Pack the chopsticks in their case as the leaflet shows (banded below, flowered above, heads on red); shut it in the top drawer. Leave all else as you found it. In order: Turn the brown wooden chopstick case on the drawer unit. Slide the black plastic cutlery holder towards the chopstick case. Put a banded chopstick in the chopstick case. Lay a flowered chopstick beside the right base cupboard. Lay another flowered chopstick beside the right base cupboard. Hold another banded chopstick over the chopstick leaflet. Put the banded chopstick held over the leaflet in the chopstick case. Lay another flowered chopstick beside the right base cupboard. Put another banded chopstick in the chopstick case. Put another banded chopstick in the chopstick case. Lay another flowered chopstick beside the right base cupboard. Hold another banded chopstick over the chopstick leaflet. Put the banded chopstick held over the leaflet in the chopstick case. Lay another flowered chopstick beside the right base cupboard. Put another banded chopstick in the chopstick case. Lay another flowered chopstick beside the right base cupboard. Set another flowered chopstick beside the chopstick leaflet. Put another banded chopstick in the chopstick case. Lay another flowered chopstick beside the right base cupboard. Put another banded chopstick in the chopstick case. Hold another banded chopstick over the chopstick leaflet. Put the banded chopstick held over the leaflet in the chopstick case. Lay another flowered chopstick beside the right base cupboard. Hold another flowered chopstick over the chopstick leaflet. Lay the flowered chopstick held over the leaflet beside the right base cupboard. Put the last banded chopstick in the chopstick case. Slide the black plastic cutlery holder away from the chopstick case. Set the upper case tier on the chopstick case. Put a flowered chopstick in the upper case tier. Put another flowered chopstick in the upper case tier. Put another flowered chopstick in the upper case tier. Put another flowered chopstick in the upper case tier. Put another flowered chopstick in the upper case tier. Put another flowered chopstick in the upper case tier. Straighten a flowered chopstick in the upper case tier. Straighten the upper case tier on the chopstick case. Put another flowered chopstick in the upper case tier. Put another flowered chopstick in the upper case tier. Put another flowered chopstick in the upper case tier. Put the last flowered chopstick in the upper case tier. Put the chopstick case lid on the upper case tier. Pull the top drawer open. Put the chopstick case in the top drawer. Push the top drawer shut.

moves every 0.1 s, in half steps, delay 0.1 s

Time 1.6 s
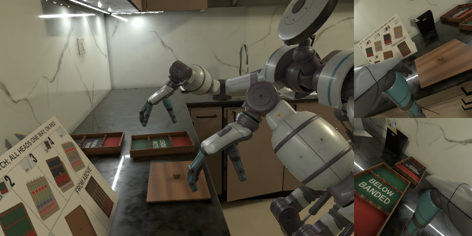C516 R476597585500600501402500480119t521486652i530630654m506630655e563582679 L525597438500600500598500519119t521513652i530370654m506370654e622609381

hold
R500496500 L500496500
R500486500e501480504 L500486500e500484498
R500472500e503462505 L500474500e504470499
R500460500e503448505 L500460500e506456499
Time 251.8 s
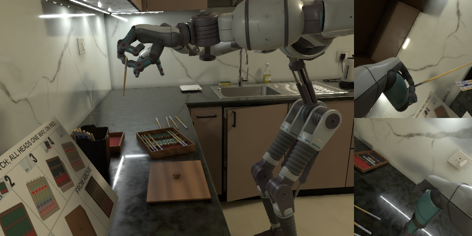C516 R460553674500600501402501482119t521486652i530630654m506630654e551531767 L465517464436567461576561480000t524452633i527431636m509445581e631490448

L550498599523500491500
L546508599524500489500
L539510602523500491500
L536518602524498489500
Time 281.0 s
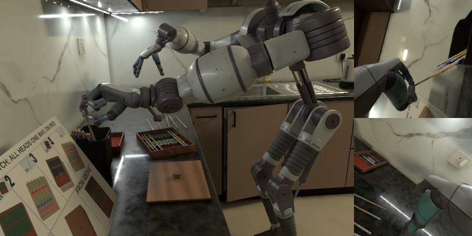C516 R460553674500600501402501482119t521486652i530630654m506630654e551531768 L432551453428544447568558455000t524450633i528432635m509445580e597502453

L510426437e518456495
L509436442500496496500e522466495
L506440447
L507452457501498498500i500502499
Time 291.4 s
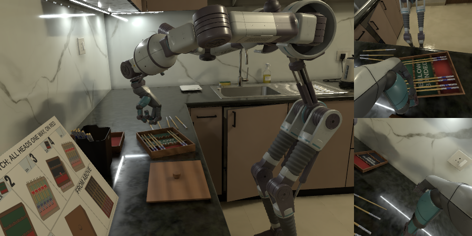C516 R460553674500600501402500482119t521486652i530630654m506630654e551531768 L463592563479586453432452445002t525458633i527425635m509446593e531494508

L486470455487470520500e516464479
L486470455487470520500e517460480
L486472455489470521500
L485472457489470521500
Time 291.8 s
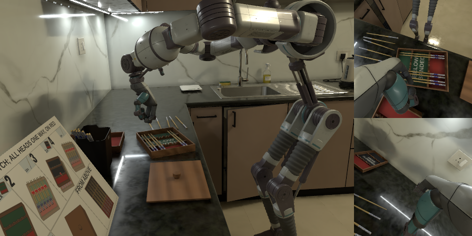C516 R460553674500600501402500482119t521486652i530630654m506630654e551531768 L460586553479577440453438437002t525458633i527425635m509446593e534487504

L484472454490470522500
L484472454492470523500
L486474452492472523500
L484472451492472523500e519472481
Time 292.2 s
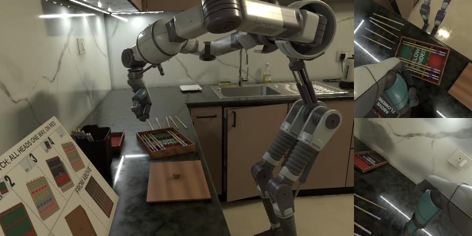C516 R460553674500600501402500482119t521486652i530630654m506630654e551531768 L457580543482569430478428434002t525458633i527425635m509446593e538482499

L486474452492470523500e518474483
L484472454494470524500e518476483
L486474452496472524500e520480480
L482470450495472526500
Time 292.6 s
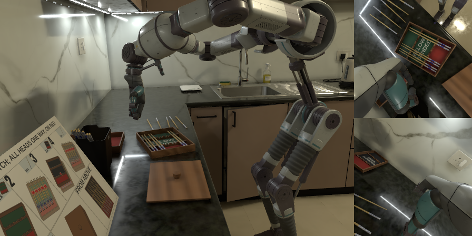C516 R460553674500600501402500482119t521486652i530630654m506630654e551531768 L454574533486563423505423436002t525458633i527425635m509446593e541477496

L482472450497472527500
L484474451497472527500
L485472450497474527500
L485472450499474528500
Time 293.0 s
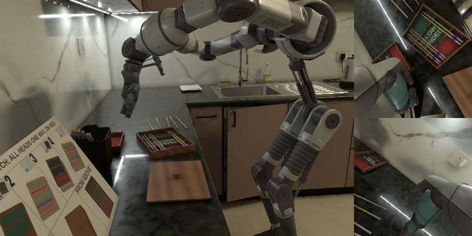C516 R460553674500600501402500482119t521486652i530630654m506630654e551531768 L451568522492559420532425442002t525458633i527425635m509446593e546474491

L484474447500474529500e524486477
L483474449500474529500
L483472449500476529500
L485472450503476528500
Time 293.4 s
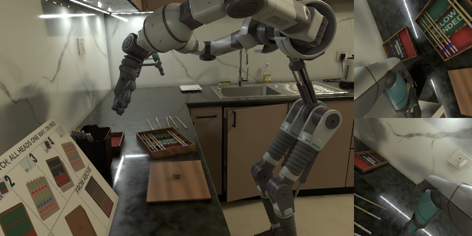C516 R460553674500600501402500482119t521486652i530630654m506630654e551531768 L447562511496558418556434451002t525458633i527425635m509446593e551471486

L484472447502476530500
L484474447502478530500
L484474447504478531500e527496477
L484474447504478531500
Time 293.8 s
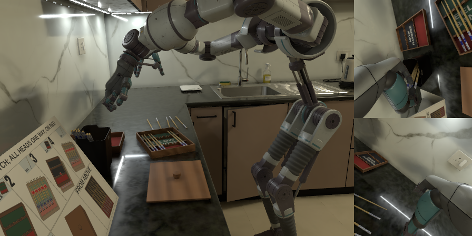C516 R460553674500600501402500482119t521486652i530630654m506630654e551531768 L444556501498559419576449461002t525458633i527425635m509446593e557472481

L485472445504480531500
L487476444505480532500
L485472443507480533500
L484474444507482533500
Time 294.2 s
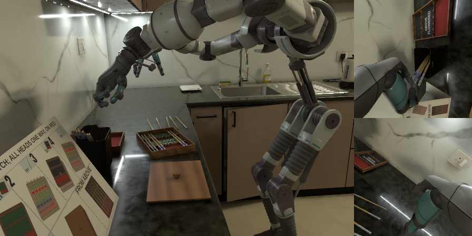C516 R460553674500600501402501482119t521486652i530630654m506630654e551531768 L441551489498562421591469473002t525458633i527425635m509446593e562473476

L485476443507484533500e531512475
L485474443506484535500e527512477
L485474443506484535500e528516475
L485472443509486534500e528518475
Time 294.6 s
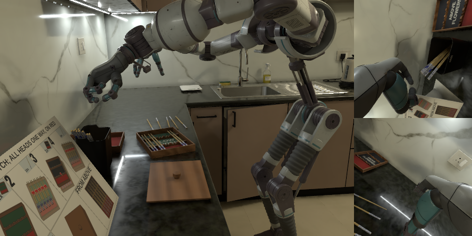C516 R460553674500600501402500482119t521486652i530630654m506630654e551531768 L437546477493565424599493484002t525458633i527425635m509446593e568475471

L488478445508488532500
L490482453507490526500
L492486464506492520500
L493488474504496517500
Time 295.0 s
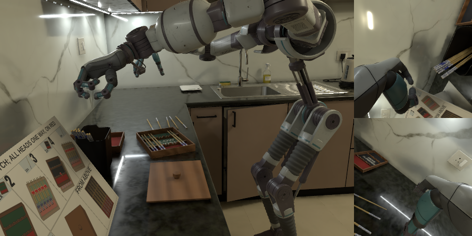C516 R460553674500600501402500482119t521486652i530630654m506630654e551531768 L434541467485568428599515494002t525458633i527425635m509446593e574479466

L496494483502498511500
L498498492500498507500
L498498496
hold
